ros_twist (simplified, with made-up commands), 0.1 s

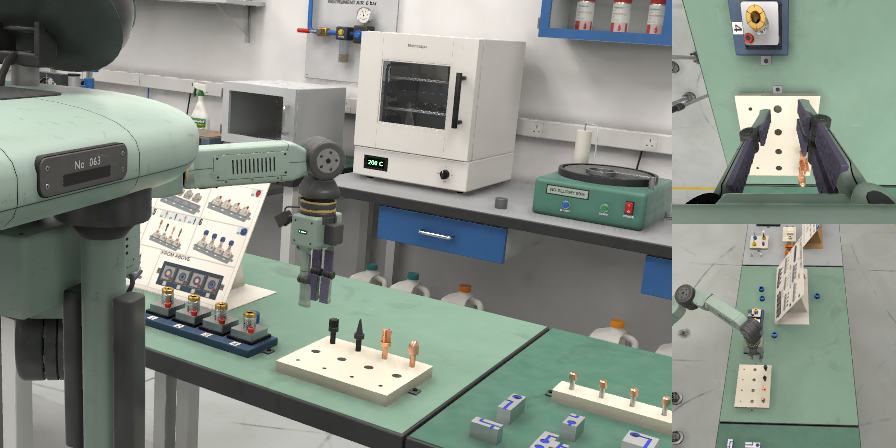R 786 -105 119, -1 0 -100, 97 -23 -1, 33. Base. Camera -605 -614 584, 92 31 -22, 34 -94 7

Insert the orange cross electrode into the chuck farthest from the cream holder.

twist: {linear: {x: 0.014, y: -0.232, z: 0.010}, angular: {x: 0.00, y: 0.00, z: 0.00}}
gripper: {position: 0.033}
cmd_vel: {linear: {x: 0.000, y: 0.000}, angular: {z: 0.00}}
